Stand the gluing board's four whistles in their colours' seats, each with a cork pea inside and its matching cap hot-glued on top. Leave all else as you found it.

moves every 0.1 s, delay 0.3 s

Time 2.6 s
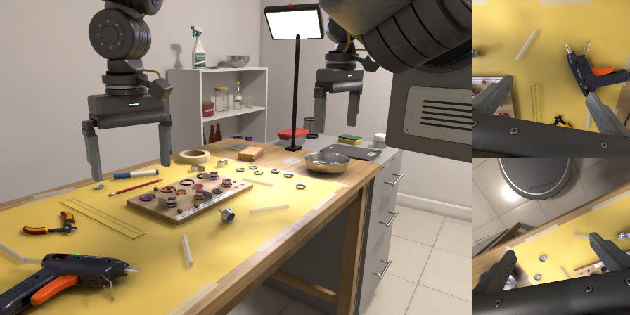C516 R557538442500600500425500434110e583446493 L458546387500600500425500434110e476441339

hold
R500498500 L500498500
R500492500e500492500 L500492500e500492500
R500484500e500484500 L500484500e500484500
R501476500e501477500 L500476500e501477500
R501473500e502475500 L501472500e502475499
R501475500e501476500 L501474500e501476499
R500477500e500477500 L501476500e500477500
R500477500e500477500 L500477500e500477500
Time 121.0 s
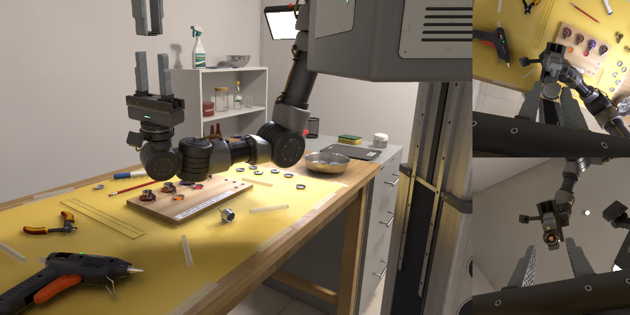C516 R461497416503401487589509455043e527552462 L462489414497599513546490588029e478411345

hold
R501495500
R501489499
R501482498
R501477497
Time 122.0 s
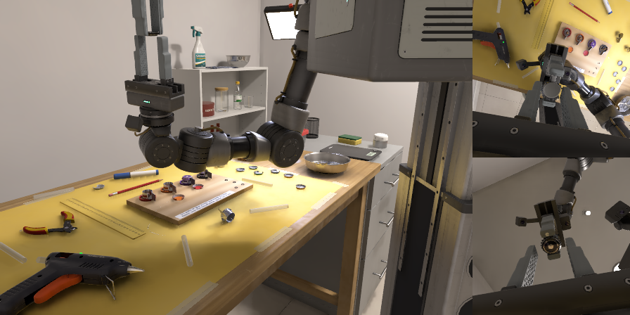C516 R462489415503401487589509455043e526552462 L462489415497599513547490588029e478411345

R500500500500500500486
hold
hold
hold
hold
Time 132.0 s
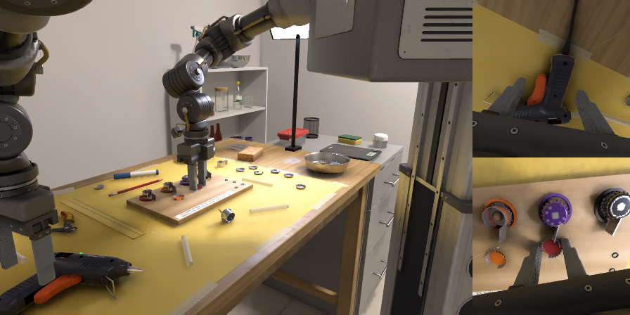C516 R473585470500600500546500589031e484488523 L426576357500600500409500541076e465476321

hold
R500494500 L500505502
R500487499 L500511503500501500500
R500477493 L500520503
R500472484500499500500 L499524501
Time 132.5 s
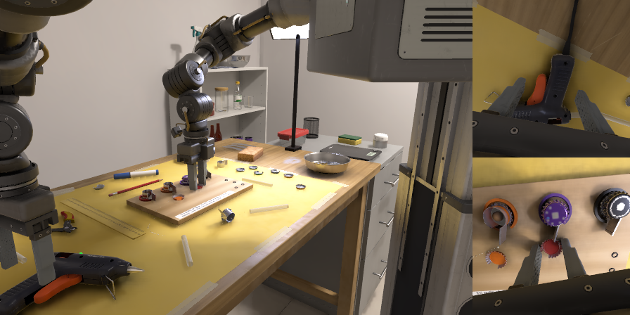C516 R473585470500600500546500589031e484488523 L426576357500600500409500541076e465476321

R498479466500497500500e473486473 L500523500
R497491451500495500500e463490454 L500517499500500500479
R497499442500494500500e462497444 L500509499
R497502439500494499500e464496437
R497502440500495500500e469496437
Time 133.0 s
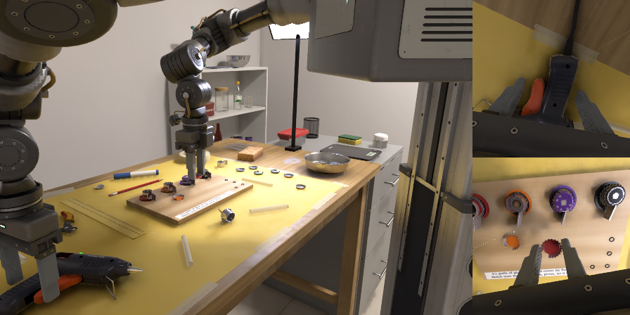C516 R473575464500600500545501590031e479482519 L425585358500600500409500542076e466482326

R497502441500495500500
R497502441500494500500
R497502441500494500500
R497502440500494500500e491503440
R498502440500494500500e493494436
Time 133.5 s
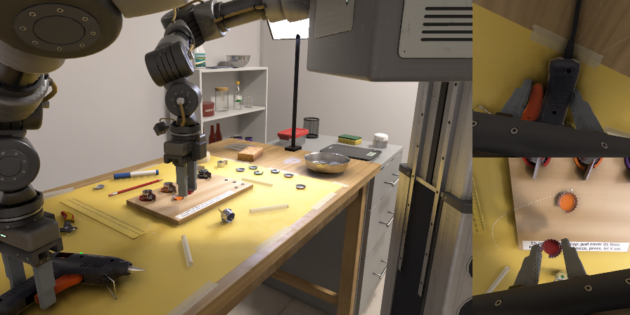C516 R472576434500600500536500593031e464481488 L425587358500600500409500542057e466484327

R497502440500494500500e497493436
R497502441500495501500e502497439
R497502441499495500500e506501443
R497502442499495500500
R497502448499495500500
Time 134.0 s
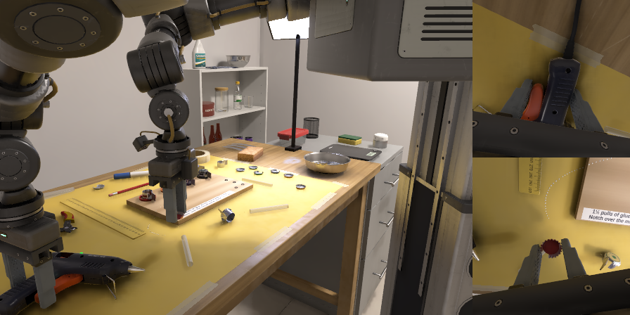C516 R471577404500600501526499597031e460481457 L425587358500600500409500542057e466484327

R498502456500495501500
R499501468e512507470
R499500478500498500500e509506481
R499500490499499500500e504503490
hold
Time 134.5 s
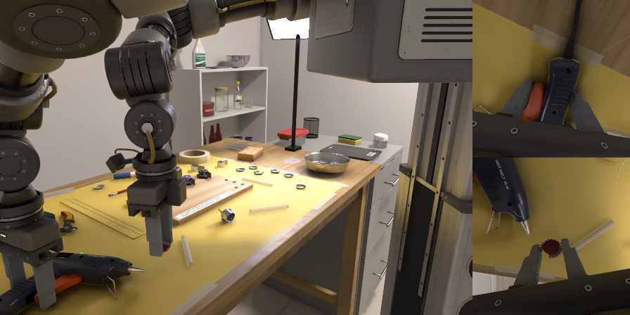C516 R470578377500600500517500598031e465482431 L425587358500600500409500542057e466484327

R500500500
hold
hold
R500505501
R500511501
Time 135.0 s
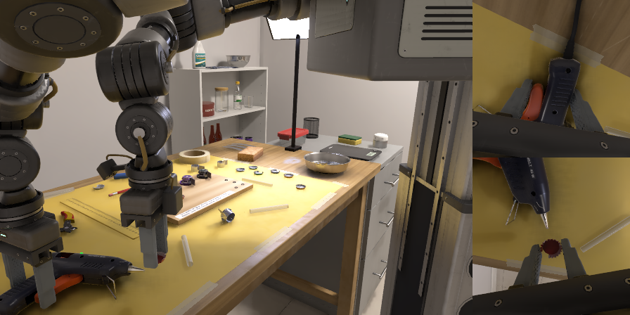C516 R470578371500600500515500599031e468483426 L425587358500600500409500542057e466484327

R500520502
R499525502
R493520503
R485510504
R484504503
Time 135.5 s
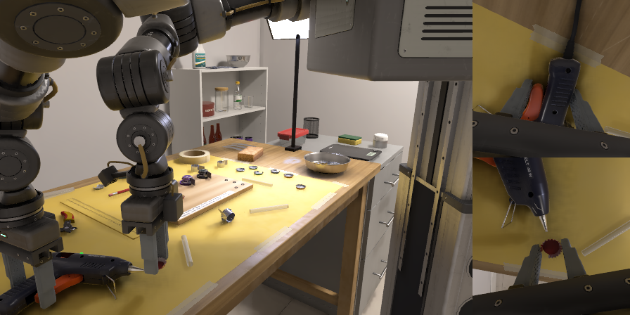C516 R470583372500600500515500599031e469486426 L425587358500600500409500542057e466484327

R488502502
R494501501
L500500500500500500490
L499500501500500500490
L497500502500500500490
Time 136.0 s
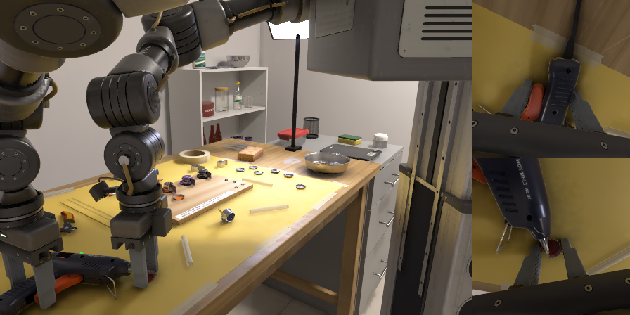C516 R464589373500600500515500599031e470489426 L425587358500600500409500542057e466484327

L497500502500500500490
L497500501500500500490
L498500501500500500490
L498500501500500500490
L499500501500500500490
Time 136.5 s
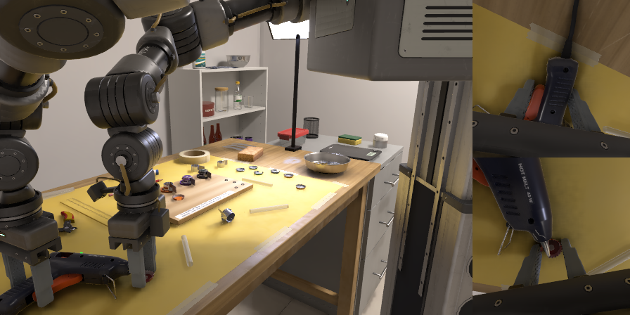C516 R464589373500600500515500599031e470489426 L425587359500600500409500542050e466484328

L500500501500500500490
hold
hold
L502500499500501500509
L504500498500502500515
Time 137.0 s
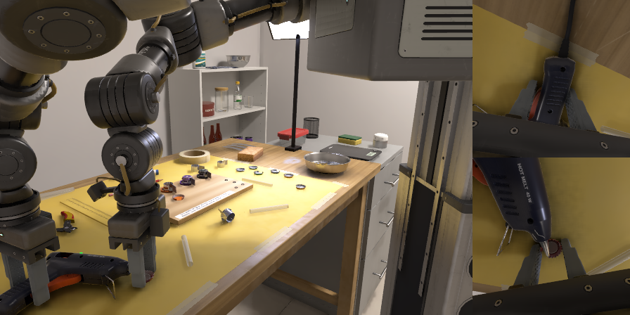C516 R464589373500600500515500599031e470489426 L424587359500600500409500542043e466484329

L504499498500502500500
L503499498500502500486
L501500499
L499500500500501500490
L498500501500500500490
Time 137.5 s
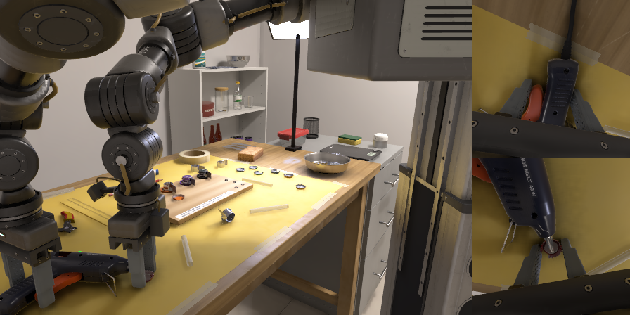C516 R464589373500600500515500599031e470489426 L425587359500600500410500544058e466484328

L498500501500500500490
L498500502500500500490
L499500501500500500490
L499500501500500500490
hold
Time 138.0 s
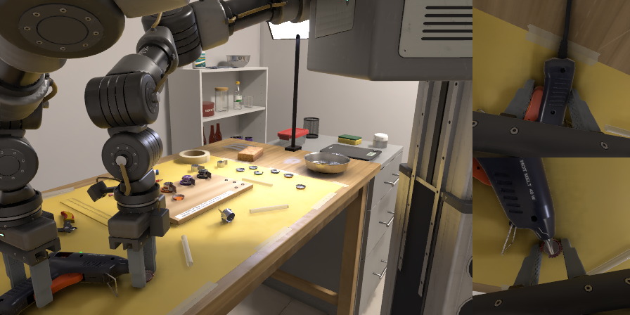C516 R464589373500600500515500599031e470489426 L425587359500600500411500545050e466484328

hold
hold
hold
L501500500500500500492
hold
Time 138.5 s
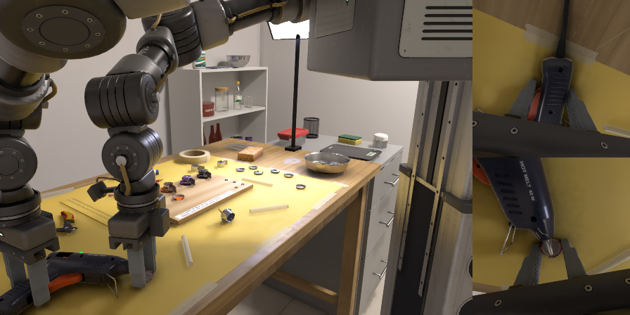C516 R464589373500600500515500599031e470489426 L424587359500600500411500545045e466484329

L500500500500500500504
hold
hold
R500500500501499500512 L503500499500500500510
L506500498500500500520
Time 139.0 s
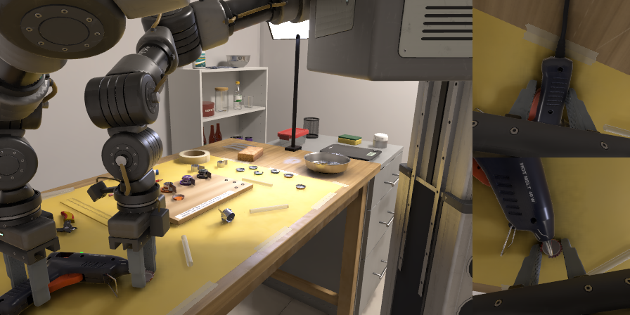C516 R464589373500600500515500599031e470489426 L424587359500600500411500545044e466484329

R500500500500500500500 L506500497
L504500497500500500510
hold
R500498500 L501500500
R500491500
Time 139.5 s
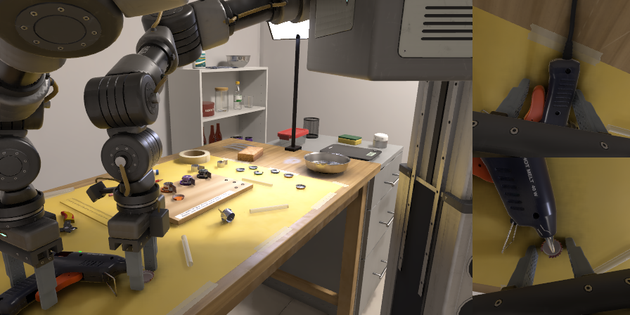C516 R464589373500600500515500599043e470489425 L426587358500600500411500545064e466484327

R500482501
R500469508
R500460517
R496461530497500503500
R493469536493499506500
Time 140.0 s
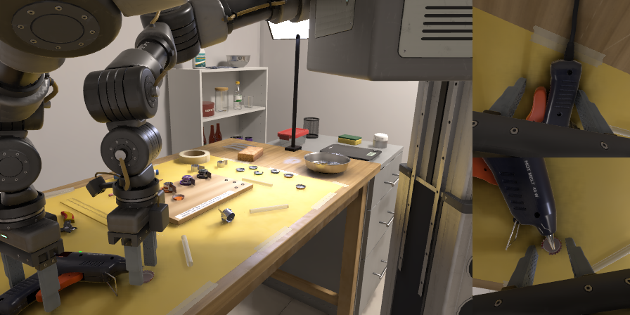C516 R464585373500600500515500599043e469487426 L426587358500600500411500545074e466484326

R486477526486499511500e485484562
R481480510480498516500e491492561
R478480498476498520500
R477478492474498522500
R477474491472498523500
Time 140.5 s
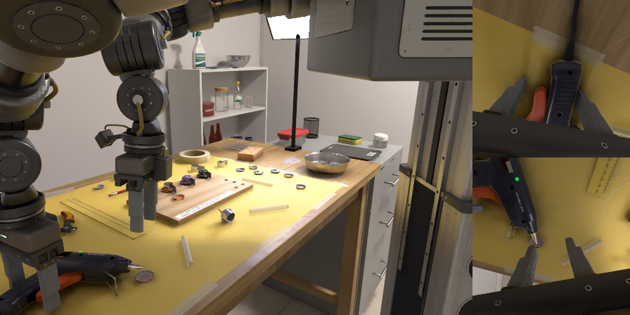C516 R460569385492599490514511598043e460476448 L426587358500600500411500545074e466484326

R478471491472497524500 L500499500
R479468493472498524500e529550566 L500495501
R482467495473499524500e542568559 L500490501
R483464497472499525500e555581548 L502485500500502500497
R483458500469499529500e559578532 L507476501500506500500e496478489
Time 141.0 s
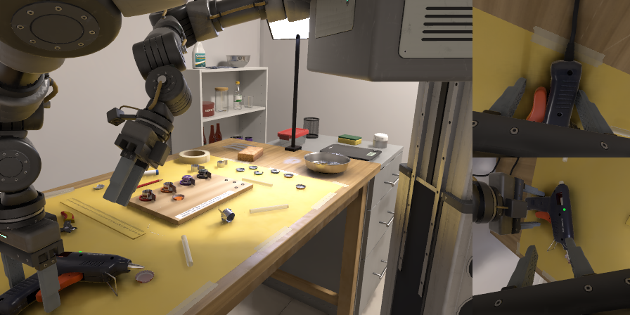C516 R450557382461576448497556583043e462483478 L426587358500600500411500545074e466484326

R484451504466500532500e552563516 L515474505500513500493
R487445510463501535500e542549502 L527482510500525500500
R493443514462502536500e533541490 L538495514500536500493
R499444520461502537500e526537479 L543501516500541499500
R505447526461502537500e522535467 L544502517500542499493
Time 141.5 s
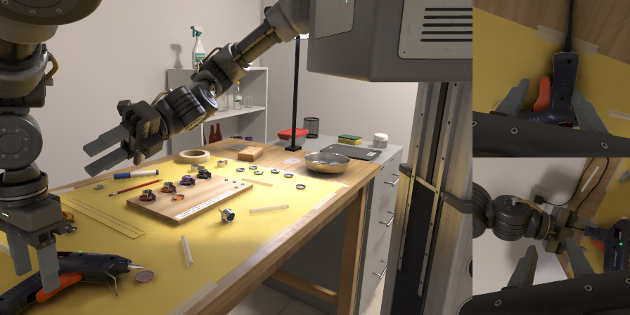C516 R441537380441520422466582546043e484515499 L429578359500600500415500553065e465476322

R510450532460502537500e520534456 L544501517500541499500
R515456536461503536500e519534443 L542501516501539500494
R519465537463503533500 L537501513500534500500
R520473536466503530500 L531501511500529500500
R518482529473502525500e527521417 L523501509500522499500
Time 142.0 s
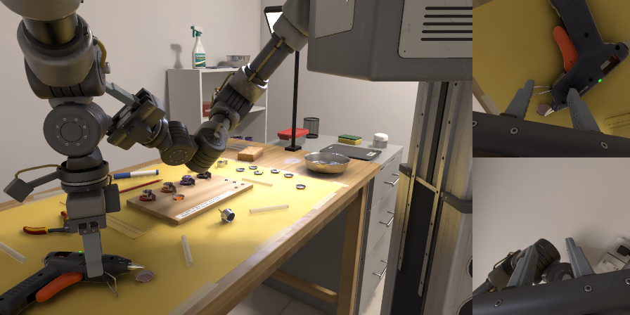C516 R440510392452437439422562497043e496532489 L449577367500600500467500594051e464471321

R514491520480502518500e528513427 L515500506500515499500
R509498512488501510500 L508500503500508500500
hold
hold
hold
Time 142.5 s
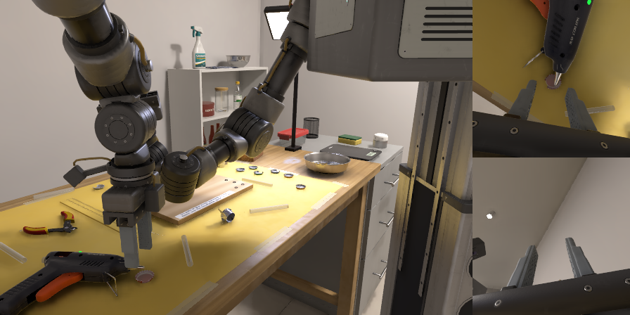C516 R447497408488402484403515480043e508544455 L463578373500600500512500599045e464469326

hold
hold
hold
R501500499
hold
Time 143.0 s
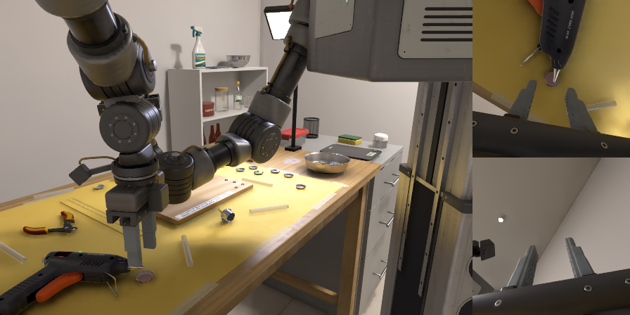C516 R448497410492401489403510480043e511545449 L464578373500600500515500599045e464469326

hold
hold
L500504501
L500510501
L500519501e502519501
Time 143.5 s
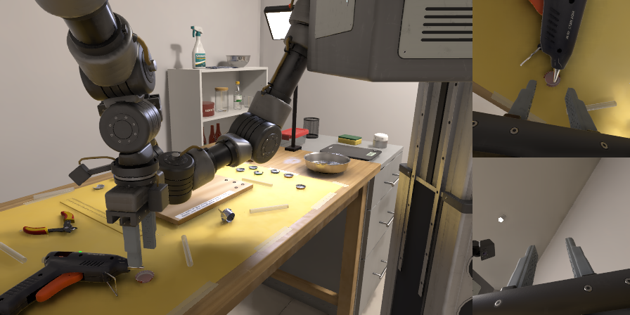C516 R449497409492401489403510480043e511545449 L464578373500600500515500599045e464469326

L500524501e504528498
L500522501500500499500e504524499
L500515500e503516500
R500500500 L500508500e502508499
L501503500e501504498
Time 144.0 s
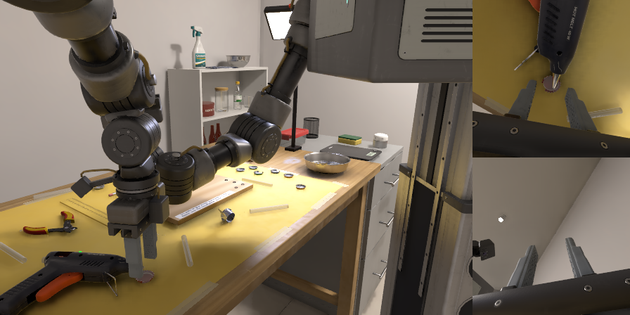C516 R449497409492401489403510480043e511545450 L464584374500600500515500599045e464476326

Le500499500
L500500500500500500484
hold
hold
hold
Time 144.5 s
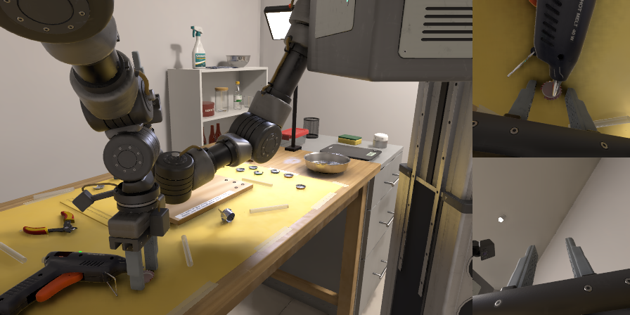C516 R449497409492401489403510480043e511545449 L464589374501600500515500599045e465480326

hold
hold
hold
hold
L506498499
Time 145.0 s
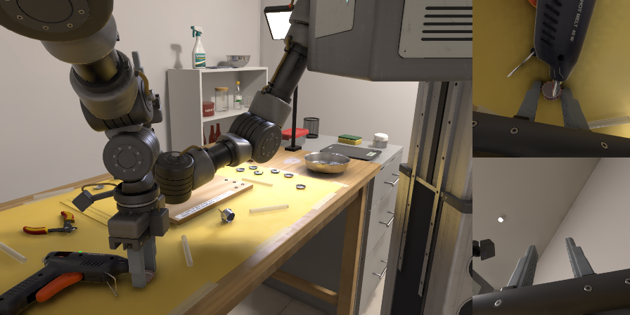C516 R449497409492401489403510480043e511545449 L464589374501600500515500599031e465480326

L511496498
L515487497
L515475498
L506456502501499500500
L496441506501498499500
